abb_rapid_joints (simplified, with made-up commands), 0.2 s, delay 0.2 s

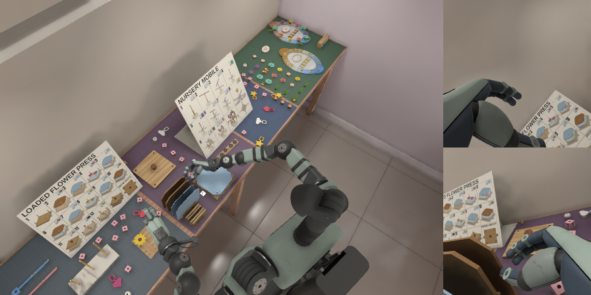R joints 90 13 49 70 -23 -1 1, 607 108 111, -14 93 -34, 99 15 0, 13, tips 13 26 104, 20 52 105, 5 52 105, -8 34 55. L joints 148 102 89 139 70 15 -55, 421 370 385, 71 0 -70, -70 0 -71, 63, tips 13 -2 105, 20 -77 105, 5 -77 105, -8 -34 55. Torso joints 673. Base. Camera 29 432 1407, 40 -36 -84, -62 -78 4
T_ROB_R: MoveAbsJ [90.4,13.1,49.4,70.5,-23.0,-1.4,0.6], v10, fine, tool0;
T_ROB_R: g_MoveTo 13.4;
T_ROB_R: Set_thumb [12.6,26.4,104.3];
T_ROB_R: Set_index [19.9,52.3,105.3];
T_ROB_R: Set_middle [5.2,52.4,104.8];
T_ROB_R: Set_ring [-8.4,34.0,55.4];
T_ROB_L: MoveAbsJ [148.4,101.8,89.2,139.3,69.9,15.0,-55.1], v10, fine, tool0;
T_ROB_L: g_MoveTo 63.1;
T_ROB_L: Set_thumb [12.6,-1.6,104.6];
T_ROB_L: Set_index [20.2,-77.1,105.3];
T_ROB_L: Set_middle [5.2,-77.4,105.5];
T_ROB_L: Set_ring [-8.2,-34.2,54.8];
Set_torso [672.9];
Set_base [0.0,0.0,0.0];

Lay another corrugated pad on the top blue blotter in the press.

T_ROB_R: MoveAbsJ [89.3,11.0,49.8,69.0,-22.6,-0.4,0.7], v80, fine, tool0;
T_ROB_R: g_MoveTo 13.6;
T_ROB_R: Set_thumb [12.7,26.7,104.3];
T_ROB_R: Set_index [19.9,52.1,105.3];
T_ROB_R: Set_middle [5.2,52.0,104.7];
T_ROB_R: Set_ring [-8.4,34.0,55.5];
T_ROB_L: g_MoveTo 63.2;
T_ROB_L: Set_thumb [12.6,-1.5,104.2];
T_ROB_L: Set_index [20.2,-76.6,105.3];
T_ROB_L: Set_middle [5.3,-77.5,105.7];
T_ROB_L: Set_ring [-8.2,-34.2,54.9];
